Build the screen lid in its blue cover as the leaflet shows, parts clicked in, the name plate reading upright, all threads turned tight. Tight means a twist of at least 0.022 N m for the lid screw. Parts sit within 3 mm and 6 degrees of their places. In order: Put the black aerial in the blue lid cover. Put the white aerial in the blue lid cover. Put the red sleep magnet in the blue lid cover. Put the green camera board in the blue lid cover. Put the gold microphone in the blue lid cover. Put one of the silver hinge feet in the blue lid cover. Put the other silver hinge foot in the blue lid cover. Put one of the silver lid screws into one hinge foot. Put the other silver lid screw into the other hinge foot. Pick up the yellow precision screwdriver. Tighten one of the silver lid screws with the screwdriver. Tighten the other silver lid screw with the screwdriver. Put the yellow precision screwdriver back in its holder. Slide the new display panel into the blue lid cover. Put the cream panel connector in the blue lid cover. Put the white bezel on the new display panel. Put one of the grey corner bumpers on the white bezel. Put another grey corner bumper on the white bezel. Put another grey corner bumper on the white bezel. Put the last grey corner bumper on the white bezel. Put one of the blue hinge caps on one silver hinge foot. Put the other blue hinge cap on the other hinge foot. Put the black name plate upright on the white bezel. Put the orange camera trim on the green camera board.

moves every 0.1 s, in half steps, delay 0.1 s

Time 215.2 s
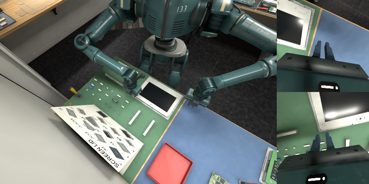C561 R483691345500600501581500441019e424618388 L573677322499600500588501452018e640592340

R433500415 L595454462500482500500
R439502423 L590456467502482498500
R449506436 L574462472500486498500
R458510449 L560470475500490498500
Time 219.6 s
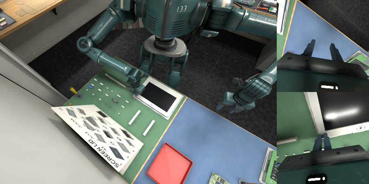C561 R490695352500600500581500441008e426621387 L604661310499600500596501471050e658592361

R500504500
R500506500
R500510500
R500514500
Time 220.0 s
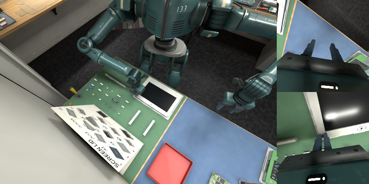C561 R490696352500600500581500441008e427622387 L604661310499600500596501471050e658592361

R500518500
R500518500
hold
R500516500
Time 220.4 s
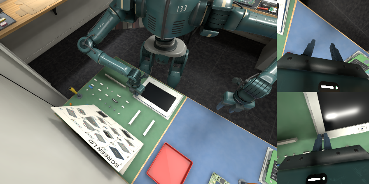C561 R490697352500600500581500441008e427622387 L604661310499600500596501471050e658592361

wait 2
R500512500
R500508500
R500504500
R500500500500500498510
R500500500500500498505
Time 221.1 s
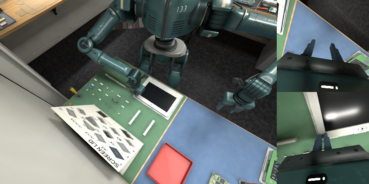C561 R490697352500600501581500441008e427622387 L604661310499600500596501471050e658592361

hold
hold
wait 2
R500490500
R496482496
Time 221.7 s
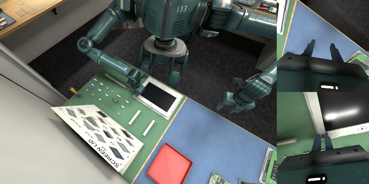C561 R490697352501600500581500441013e426622388 L604661310499600500596501471050e658592361

R472474478
R446474458500500500506
R421484440
R408494429
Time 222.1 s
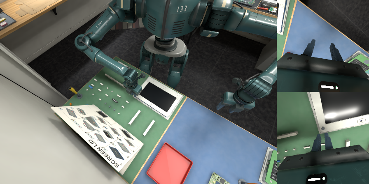C561 R484692347501600500581499441015e424618389 L604661310499600500596501471050e658592361

R404500428
R410500431
R423506442
R438510453
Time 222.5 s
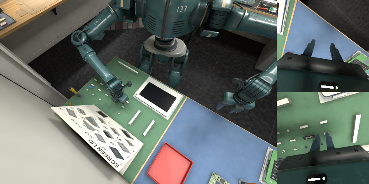C561 R464691332501600501581499441019e421615390 L604661310499600500596501471050e658592361

R457516467500500502500
R474518480
R489514491
hold
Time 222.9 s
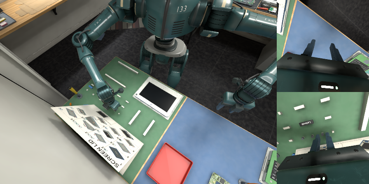C561 R455694324501600501581500441019e423615388 L604661310499600500596501471050e658592361

hold
hold
R500508500
R500516500
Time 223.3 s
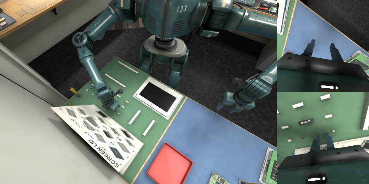C561 R454695324501600501581500441019e423616388 L604661310499600500596501471050e658592361

R500518500
R500514500
hold
hold
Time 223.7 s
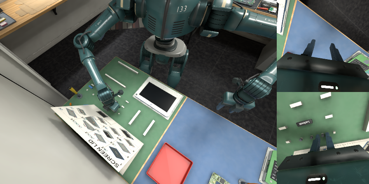C561 R454698324500600501581500441019e424617388 L604661310499600500596501471050e658592361

R500500500500500500481
hold
hold
hold
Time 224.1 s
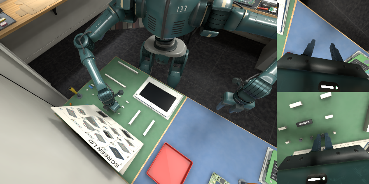C561 R454699324500600501581500441009e424617388 L604661310499600500596501471050e658592361

hold
hold
R500490500
R502480502
R515468515
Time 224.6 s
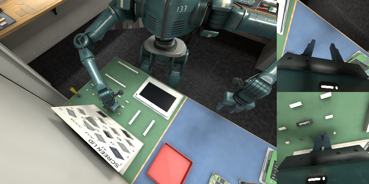C561 R454698324500600501581500441008e424617388 L604661310499600500596501471050e658592361

R535464533
R557476556
R574494574
R583502581
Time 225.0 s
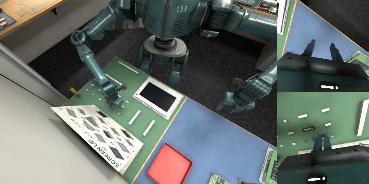C561 R461691331500600500581500441008e421615391 L604661310499600500596501471050e658592361

R585504581
R585504583
R585504583
R585504583e519520484
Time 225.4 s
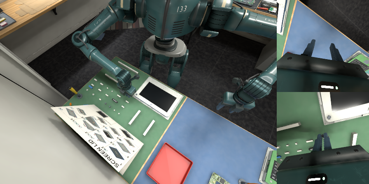C561 R479692349500600500581500441008e421618392 L604661310499600500596501471050e658592361

R585502581
R581502578
R576504572
R565504561
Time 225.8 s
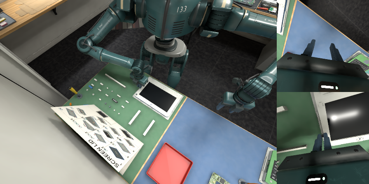C561 R495692365500600501581500441008e426623388 L604661310499600500596501471050e658592361

R552506550
R537508537
R526510524
R513506513
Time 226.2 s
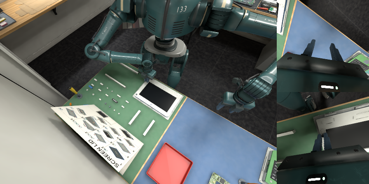C561 R508693377500600501581500441008e434630385 L604661310499600500596501471050e658592361

hold
hold
hold
R498504498
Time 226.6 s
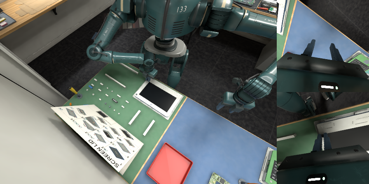C561 R510694379500600501581500441008e436631384 L604661310499600500596501471050e658592361

R498506498
R500506500
R500504500
R500504500
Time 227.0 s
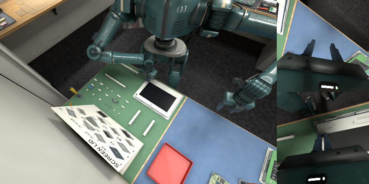C561 R510695379500600501581500441008e435631385 L604661310499600500596501471050e658592361

R500506500
R500508500
R500510500
R500516500
